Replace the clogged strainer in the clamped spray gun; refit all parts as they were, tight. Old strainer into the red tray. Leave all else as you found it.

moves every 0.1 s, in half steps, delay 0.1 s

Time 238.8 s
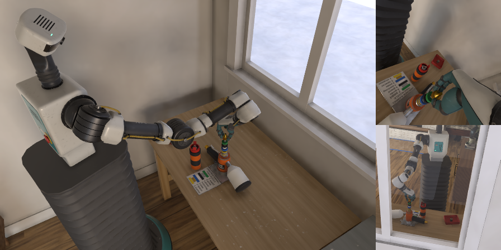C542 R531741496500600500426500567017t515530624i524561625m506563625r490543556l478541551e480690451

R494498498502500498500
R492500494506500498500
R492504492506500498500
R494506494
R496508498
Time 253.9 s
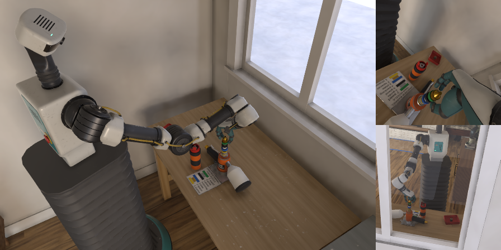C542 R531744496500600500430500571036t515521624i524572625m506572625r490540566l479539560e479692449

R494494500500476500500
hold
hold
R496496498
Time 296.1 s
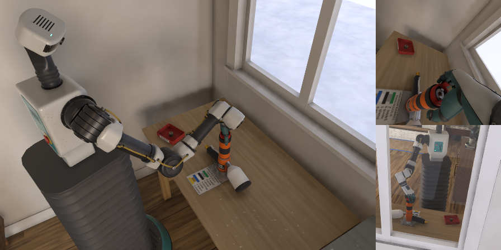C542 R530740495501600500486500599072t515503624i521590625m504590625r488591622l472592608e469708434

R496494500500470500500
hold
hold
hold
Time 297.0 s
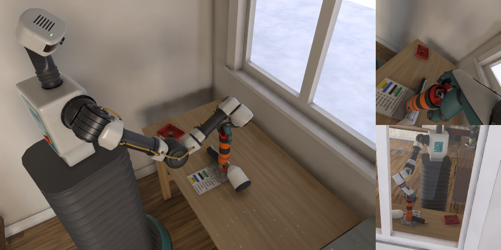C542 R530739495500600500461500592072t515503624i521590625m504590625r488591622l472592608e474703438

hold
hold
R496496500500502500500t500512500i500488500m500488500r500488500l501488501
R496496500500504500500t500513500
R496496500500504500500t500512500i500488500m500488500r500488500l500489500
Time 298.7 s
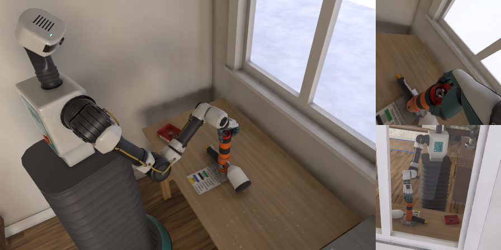C542 R530740496499600500566500575049t514515624i521579625m503579626r488572622l473574609e456718434

R500498502498608500500
R500498502498608500500
R500498502498608500500
R500498502498606500500
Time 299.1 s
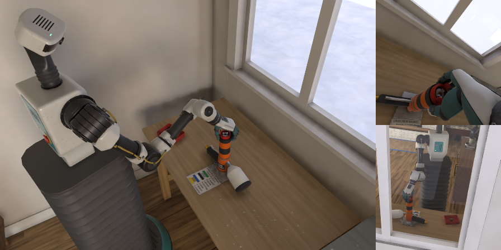C542 R531740496500600501599500512049t513515624i521579626m503579626r488572622l473574609e445719449

R500498502498606500500
R500498500498608500500
R500498500498608502500t507540488m501486496
R500498500498610502500
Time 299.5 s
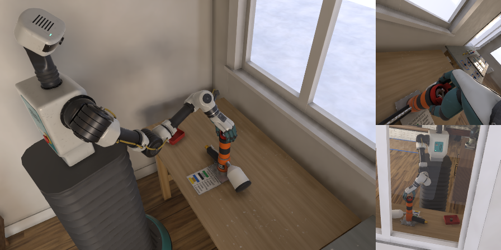C542 R531740496501600501582500443049t513515624i521579626m503579626r488572622l473574609e446712462

R500496500498604502500
R498496500498582502500r500496499
R498496500498556502500
R498496500500530502500
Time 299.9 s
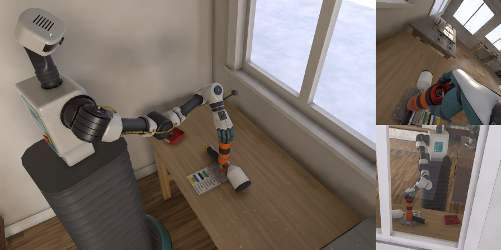C542 R531740496500600500532500405049t513515624i521579626m503579626r488571621l473574609e457697471

Rr500499500
hold
hold
R498496500500496500500t503521496i500487498m501493498r500499500
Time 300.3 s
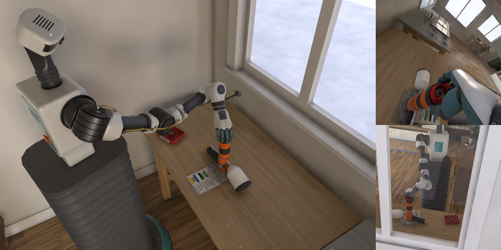C542 R531740496500600500524500403049t514515624i521579626m504579626r487571622l473574609e460693473

R498496500500492500500t499500500i500499500m500499500r500499500
R498496500500476500500t500498500i500502500m500502500r500502500l500502500
R498496500500456502500t500496500i500504500m500504500r500505500l500505500
R496496500500428502500t501489500i500510500m500510500r500514500l500513500
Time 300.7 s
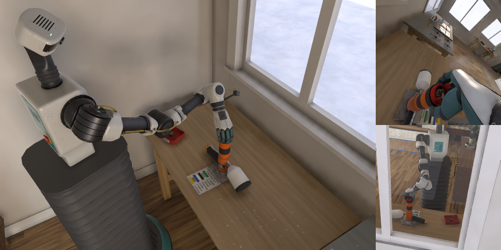C542 R531740496501600500534500406054t513512624i521581626m503581626r487572622l473575610e459695472

R494498500498406502500t501487500i500513500m500512500r500519500l500514499
R492498500498392500500t501493500i500505500m500506500
R494496500500390500500t501499500r500507500
R496496498500390500500m501498500
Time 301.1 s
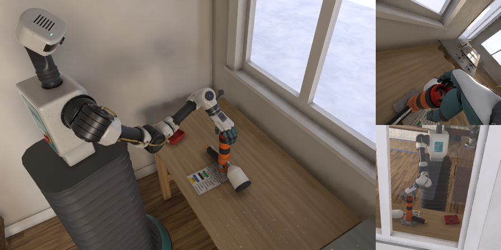C542 R531740496499600500584500445076t514501624i521592626m503592626r487591622l473590609e449709464

R498496498500390498500t500502500l500501500
R498496498500390498500t500501500
R496496500500390500500l500502500
R496496500500390500500
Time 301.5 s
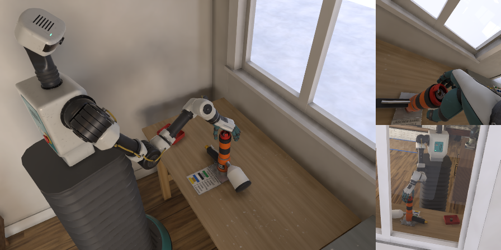C542 R531740495500600500598500518073t515503624i521590626m504590626r487591622l472591609e444719451

R496496500502390500500
R496496500502390502500
R496496500500390502500
R498496500500392502500
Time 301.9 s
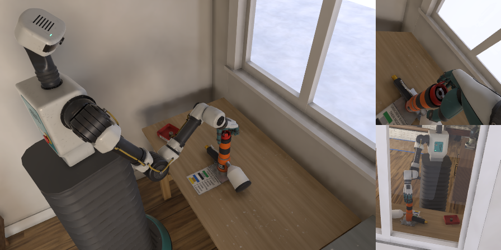C542 R531740495500600500559500581073t515503624i521590626m504590626r487591622l473591609e453719436

R496496500500390502500
R498496500500390502500
R496496500502392502500
R496494500502416502500
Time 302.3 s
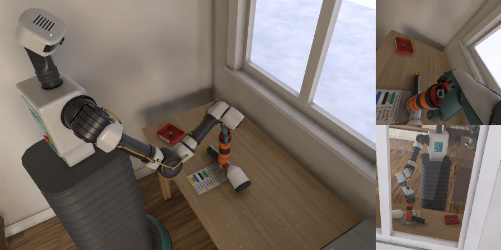C542 R531740495501600499488501599072t515503624i521590626m504590626r487591622l473590609e467710433

R496492500502444502500
R496494498500470500500
hold
hold
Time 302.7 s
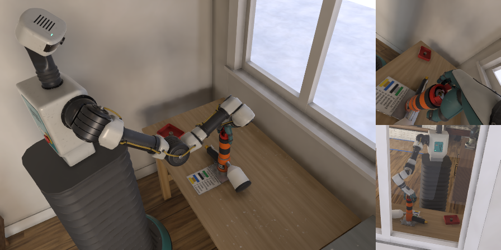C542 R530740495500600500454500589072t515503624i521590626m504590626r487591622l473590609e475702440

hold
hold
R498496502500504500500t500511500i500489500m500488500r500489500l500488500
R496496502500506500500
R496498500t500511500i500490500m500488500r500489500l500490500
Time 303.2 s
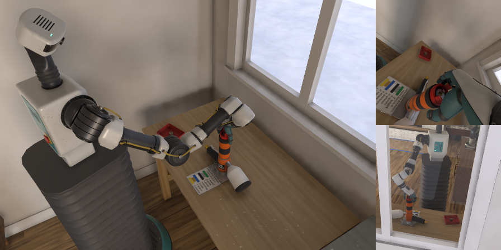C542 R531740495500600500455500589067t515505625i521587626m504587626r487589622l473587610e475702440

R496498498498504500500t500505500i500488500m500488500r500488500l499496500
Rt501506500i500497500m500498499r500494500l500498500
R498498498500506500500t502522496i499490498m500495497
R498498498500522500500t504537490i499484496m500492496
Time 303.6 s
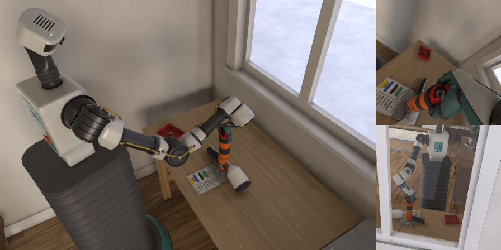C542 R530740496500600500457500590052t514511625i521578626m504578627r487574622l472576609e474702439

R498498500500544500500t504539489i499480496m500489497
R496496502500572500500t503539489i499476495m500484497r500498500l500498500
R496496504500596498500i499475495r500497500l500497500
R496498504500610498500
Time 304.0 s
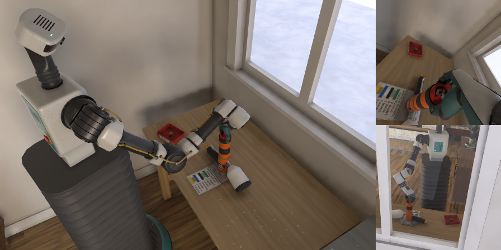C542 R530740495499600500484500599049t515516624i521580626m504580625r487574622l473576609e470708434

R498498504500614500500m501484496
R498498504500616500500
R498498504498616500500
R500498502498616500500
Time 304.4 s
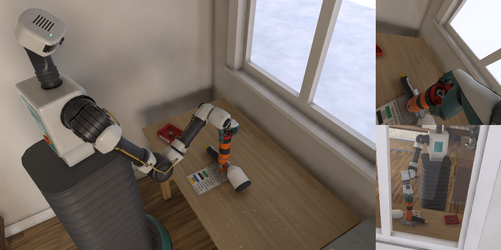C542 R530740496499600500557500582049t515515624i521579626m504579626r487571622l473573609e456718434

R500498502498614500500
R500498502498614498500
R500498502498610498500
R500498502498600500500
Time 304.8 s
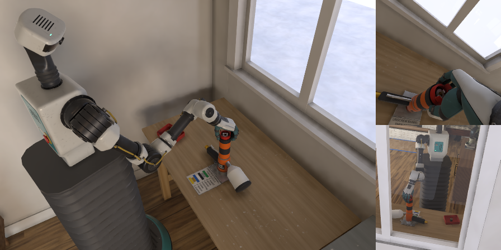C542 R531740496500600501598500518049t514515624i521579626m504579626r487571622l473573609e445719449

R500496502498582500500
R498496500498564500500
R498496500498554500500
R498496500498548500500t506539488i499477495
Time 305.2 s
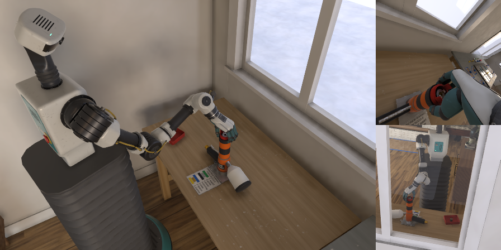C542 R531740496500600500592500461049t513515624i521579626m504579626r487572622l473573609e445714460

R498496500498546500500t508539488r501496499
R498496498500546500500
R496496498500546500500
R496496500500536500500t511540488r500496499
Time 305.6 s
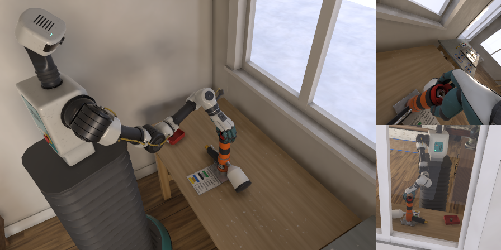C542 R531740496500600500575500434049t511515624i522578626m505580626r488571622l473573609e449708465

R496496500500524500500
R496496500500518500500
R496496500500498500500t514540488m499483496
hold
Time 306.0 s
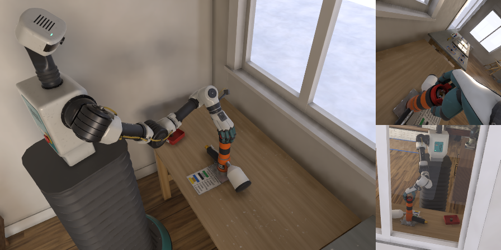C542 R531740496500600500562500422049t509515624i523578626m505580626r487571622l473573609e452705468

Rt516540488r500498499
Rr500500499
hold
Rt511531492i497482496m500488497r500499500
Rt504511499i499494499m500496499r500499500
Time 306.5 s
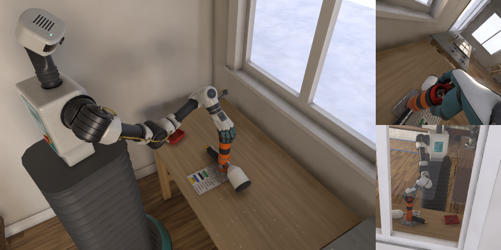C542 R531740496500600500566500425049t511515624i523578626m503580626r487570621l473573609e451706467

Rt500499500i500501500m500501500r500501500l500501500
Rt500497500i500503500m500503500r500503500l500504500
Rt501495500i500505500m500505500r500505500l500506500
Rt503484499i499516499m500516499r501516501l500518499
Rt504485500i498515500r501520501l500518498
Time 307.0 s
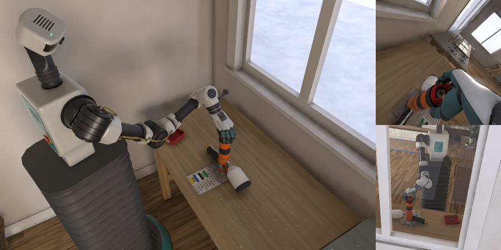C542 R531740496500600500565500424059t511510624i524584626m503585626r487575621l473579609e451705467

Rt503491500i498508500m501507500r500517500
Rt502499500l500504498
Ri499498500
R498492500500498500500m500499500r500501500
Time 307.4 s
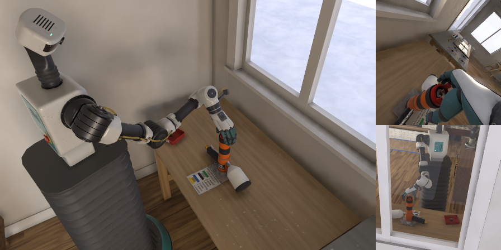C542 R531740496500600500565500424082t515498624i522595626m504595626r487594622l472595607e451705467

R496476500500492500500l500499501
R496454500500486500500
R496434500500478500500l500500501
R494418498500472500500l500501500
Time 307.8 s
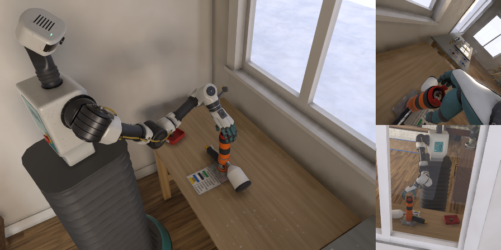C542 R531735496500600500570500428081t515499624i521594626m504595626r487595622l472595607e451706467

R484408493500466500500
R469404485500464500500
R451410474498462500500
R439416466498462498500
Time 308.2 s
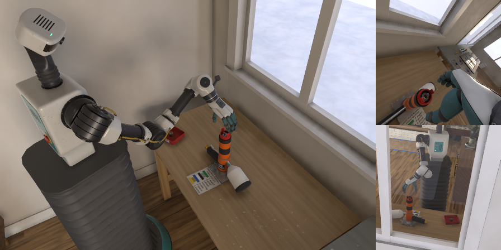C542 R528717494500600500584500446081t515499624i521594626m504595626r487595622l472596607e450707467

R433436463500464500500
R437456466500468500500
R453486474500476500500
R471510485498484500500
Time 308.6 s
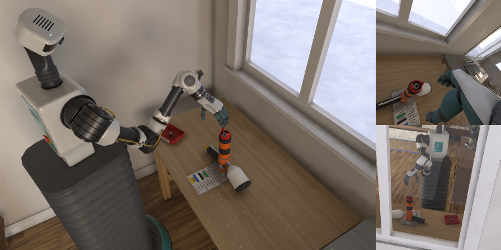C542 R516706487501600500595499467081t515499624i521594626m504595626r487595622l472596607e443711466

R486514493498492502500
hold
hold
hold
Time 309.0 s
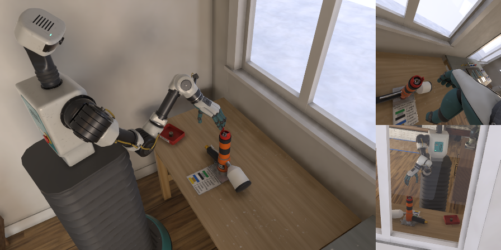C542 R514708486500600500596500472081t515499624i521594626m504595626r487595622l472596607e439714464

hold
hold
hold
R496498500
